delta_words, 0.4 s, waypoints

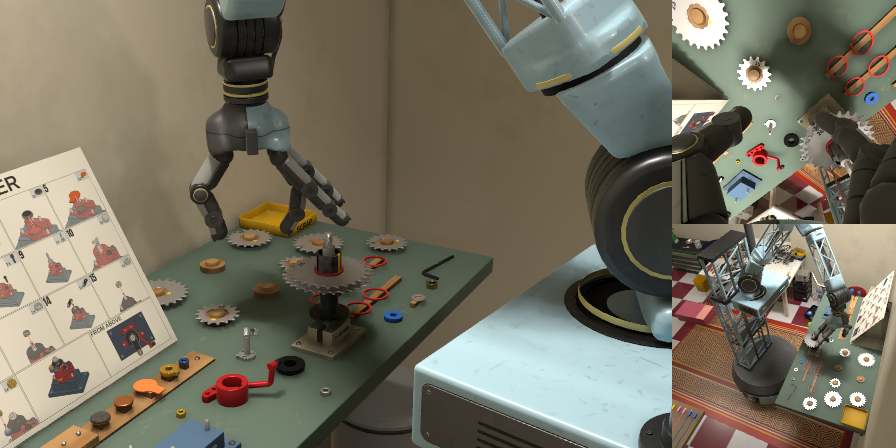R -117 458 1186, 2 100 3, 98 -2 18, 73, tips 0 -49 176, 30 125 157, 0 47 178, -30 121 160. Camera 618, 0 36 93, 100 0 0

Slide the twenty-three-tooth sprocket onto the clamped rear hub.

R left 127 down 68 away 63 tipaway 2 tipleft 1 open 1t500501500i500500500m500500500r500503497
